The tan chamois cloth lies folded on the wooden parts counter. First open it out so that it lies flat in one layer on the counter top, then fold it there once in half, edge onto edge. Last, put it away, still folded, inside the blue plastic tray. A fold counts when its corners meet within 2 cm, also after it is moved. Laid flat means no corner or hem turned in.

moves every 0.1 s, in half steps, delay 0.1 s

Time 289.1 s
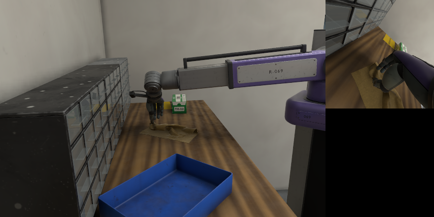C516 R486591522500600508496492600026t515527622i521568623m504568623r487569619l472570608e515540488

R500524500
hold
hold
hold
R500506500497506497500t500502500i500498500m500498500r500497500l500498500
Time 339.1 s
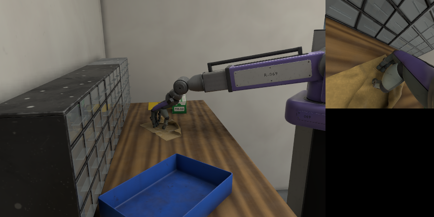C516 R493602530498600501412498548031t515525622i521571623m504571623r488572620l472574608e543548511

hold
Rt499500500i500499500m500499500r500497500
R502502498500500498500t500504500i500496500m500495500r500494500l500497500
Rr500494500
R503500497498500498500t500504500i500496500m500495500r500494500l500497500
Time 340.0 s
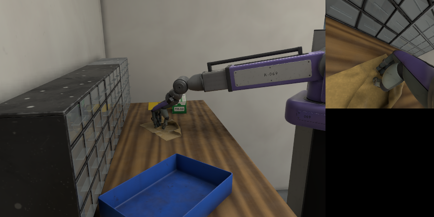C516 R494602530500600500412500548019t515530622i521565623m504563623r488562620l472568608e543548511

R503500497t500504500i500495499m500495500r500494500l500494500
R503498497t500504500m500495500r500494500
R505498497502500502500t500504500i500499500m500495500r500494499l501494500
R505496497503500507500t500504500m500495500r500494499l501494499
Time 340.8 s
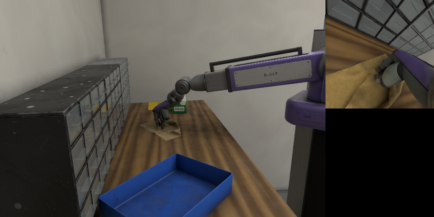C516 R495602529497600501412497548002t516538622i521559622m504552623r487548620l472555607e546548510

Rt499507499i500496499
Rt499503499l500498500
Rl500496499
Ri500496499l500496499
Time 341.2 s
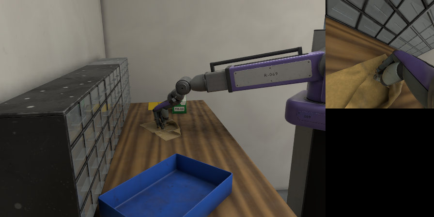C516 R495602529497600502412497548000t515539624i521557622m504551625r488547620l472555607e546548510

Rl500497499
R502500498i500496499
Ri500496498
hold
Ri500496499
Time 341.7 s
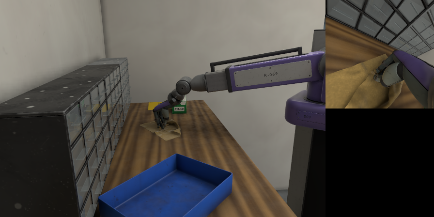C516 R495602529497600502412497548000t515538624i521555621m504550625r488547620l472550606e546548510

Ri500505501
hold
Ri500502500
Ri500496499
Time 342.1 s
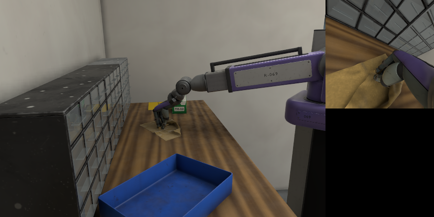C516 R495602529497600502412497548001t515538623i521558622m504550624r488547620l472550606e546548510

Ri500497499
R500498500i500502500
R500496500i500501500
R500496498i500503501
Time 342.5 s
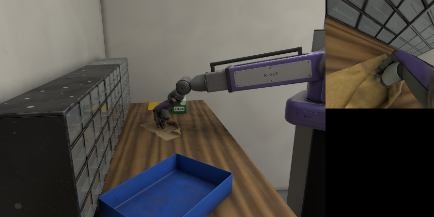C516 R495602529497600502412497548000t515538623i521558621m504550624r488547620l472550606e546548510

R500496498i500502501
hold
Ri500499500
Ri500495499
hold
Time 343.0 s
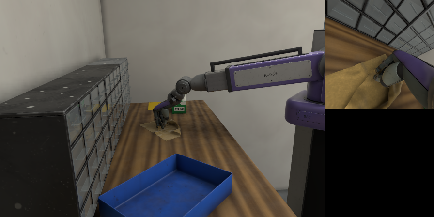C516 R495601529497600502412497548001t515539623i521559622m504550624r488547620l472550606e546548510

Ri500495499
Ri500495498
Ri500495498
hold
Ri499506502
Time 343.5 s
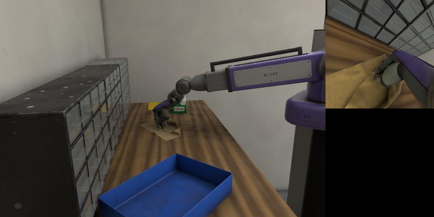C516 R495601529497600502412497548000t515538624i522553620m504550624r488547620l472550606e546548510

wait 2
Ri500501500
Ri500496499
Ri500497499
Ri500501500
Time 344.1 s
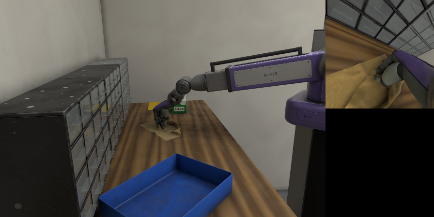C516 R495601529497600502412497548000t515538623i521557622m504550624r488547620l472550606e546548510

hold
Ri500503501
hold
hold
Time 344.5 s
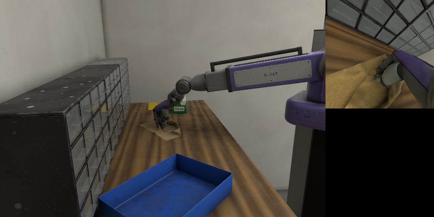C516 R495601529497600502412497548001t515538623i521560622m504550624r488547620l472550606e546548510

R500490500i500499500
R500482498i500496499
R502474498i500495499
R507472497
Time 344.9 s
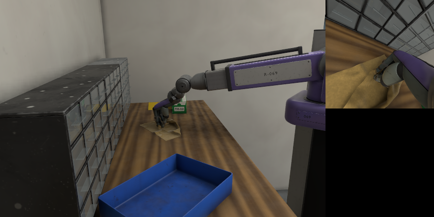C516 R495599529497600502412497548000t515538623i521558622m504550624r488547620l472550606e546546510

R509472496i500497499
R511472494i500496499
R510472494
R510476494i500498499
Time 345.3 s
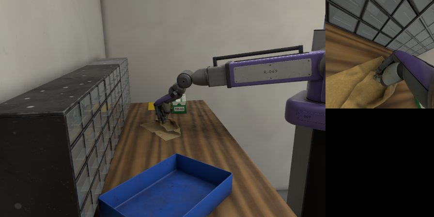C516 R497594529497600502412496548000t515538624i521554621m504550624r488547620l472550606e548542509

R507484495i500496499
Ri500496499
hold
Rt500507497i500499499m500497498
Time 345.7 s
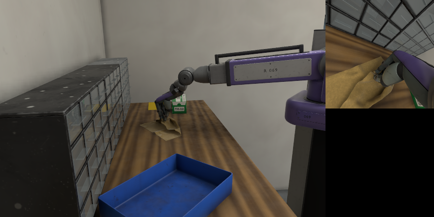C516 R498591528497600502412497548000t515538624i521552620m504550624r488547620l472550606e549539508

Rt501513495i499496498m500495497
Rt501519492i499493497m501493496
R505492497499498496500t502520492i499492497
R510482494496494491500
R517470489493490486500
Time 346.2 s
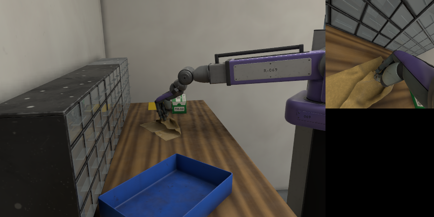C516 R498591528498600501412497548000t515540623i521553620m504550624r488547620l472550606e549539508

R521462488492488482500
R523458487493486478500
R526458485491486475500
R530460484489484475500
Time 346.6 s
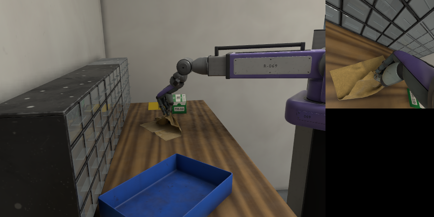C516 R503584525511599497409511540000t516540623i521553621m505550624r488547620l472550606e548531510

R534464485487482475500
R538472486487480475500
R540482486487478477500
R542492487486478479500
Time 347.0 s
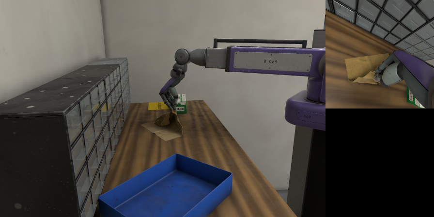C516 R509578523526596492408527529000t516540623i521553621m505550624r488547620l472550606e546523513

R542500487486478479500
R541506489486478480500
R539510490487480483500
R537510492487482485500
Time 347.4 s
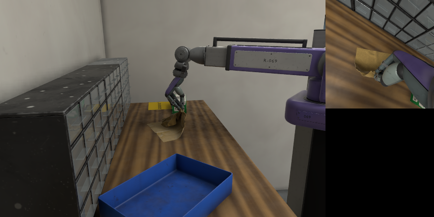C516 R518577520541590488410543510000t516540623i521553621m505550624r488547620l472550606e546522516

R531510490489484485500
R522508495492488490500
R511504496
R504500499
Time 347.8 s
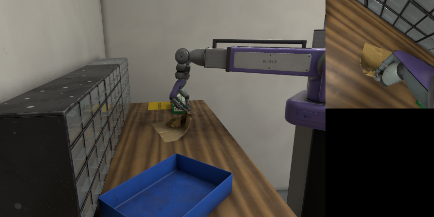C516 R524579519550586487413550498000t516540623i521553621m505550624r488547620l472550606e546524518

hold
hold
R503500488500498500500
R505502477
R508502465498496500500
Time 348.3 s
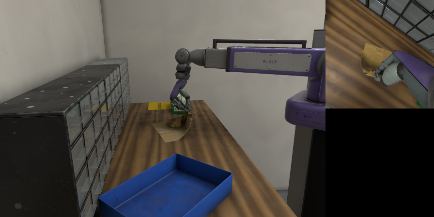C516 R525579517550586487413550498000t516540623i521553621m505550624r488547620l472550606e546524518

R507502461498494500500
R508504457498492500500
R509504459498492500500
R508502463498494500500
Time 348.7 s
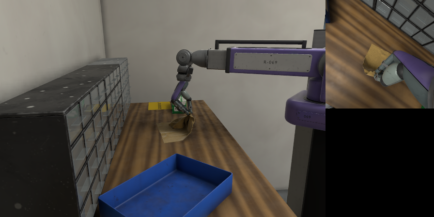C516 R526580510551585488414550494000t516540623i521553621m505550624r488547620l472550606e548525513

R507502469498496500500
R504500480
hold
hold
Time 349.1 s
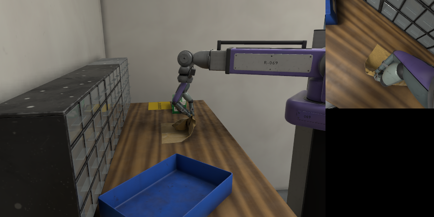C516 R527581505551585488414550491000t516540623i521553621m505550624r488547620l472550606e549525508

R500500500
hold
R500504498
R503510497500498502500
R503518495
R506522493500498502500
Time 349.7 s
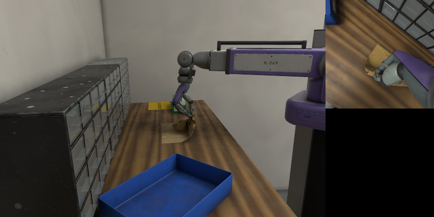C516 R527582505551585488414550491000t516540623i521553621m505550624r488547620l472550606e549526508

R506526491500498502500
R506528491499498504500
R506526491499498504500
R504522493499498504500
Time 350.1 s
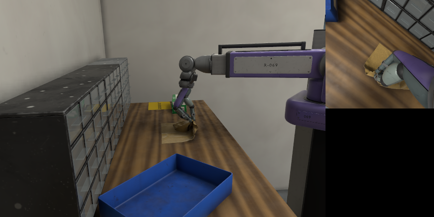C516 R528587503550586489413549489000t516540623i521553621m505550624r488547620l472550606e551530507

R503516495
hold
hold
hold
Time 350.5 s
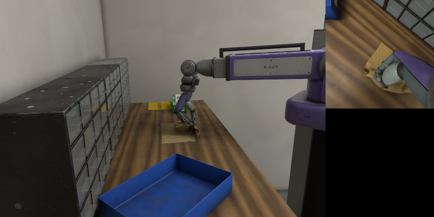C516 R529590502548587489413547488000t516540623i521553621m505550624r488547620l472550606e552533506

R500500500
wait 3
R492492498502500502500
R485484495503500507500
R477480491502500509500
R474480490502498511500
